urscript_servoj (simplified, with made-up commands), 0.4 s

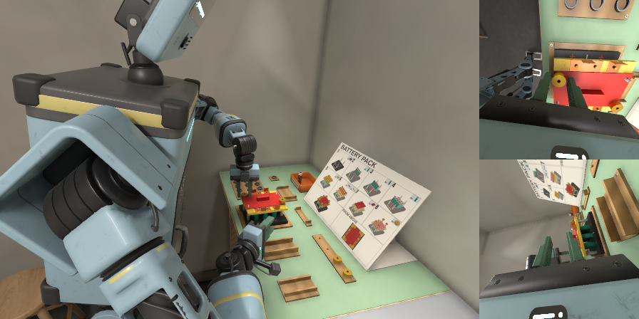R joints 49 31 -98 115 -67 -41 13, 326 70 131, 60 80 0, 0 0 -100, 28. L joints 73 76 -90 136 -116 76 150, 272 316 97, 1 0 -100, 100 -5 1, 32. Torso joints 502. Base. Camera 183 -563 633, 7 91 -40, 100 -8 0
right: servoj([0.8565, 0.5342, -1.7169, 2.0121, -1.1618, -0.7135, 0.2265])
right: rq_move(189)
left: servoj([1.2677, 1.3294, -1.5704, 2.3773, -2.0196, 1.3229, 2.6233])
left: rq_move(180)
set_torso([0.502])
set_base([0.000, 0.000, 0.0000])

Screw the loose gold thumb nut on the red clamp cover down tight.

left: servoj([1.3298, 1.3300, -1.6379, 2.3769, -2.0136, 1.3076, 2.3212])
left: rq_move(220)
set_base([0.000, 0.000, 0.0001])
